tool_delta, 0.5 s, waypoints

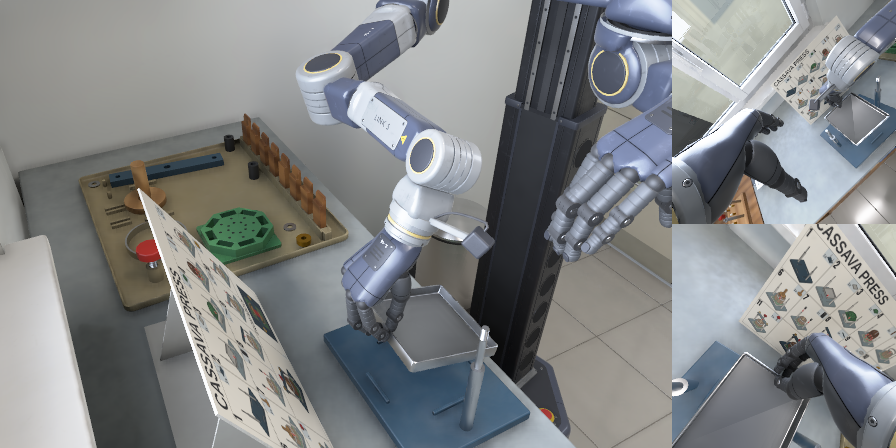R 62 578 562, 14 99 8, -87 16 -46, 0, tips 15 39 124, 23 53 125, 6 53 125, -10 43 55, -22 42 50. L 260 333 455, 0 100 0, 97 0 23, 96, tips 15 12 123, 21 -106 124, 4 -106 125, -13 -107 122, -28 -104 102. Base. Camera 725, 0 59 81, 100 1 0

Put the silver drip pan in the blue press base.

R500509557500500500500t500519492i499495498m500492497r500500500l501499501 L500501500501500500500 B500500500
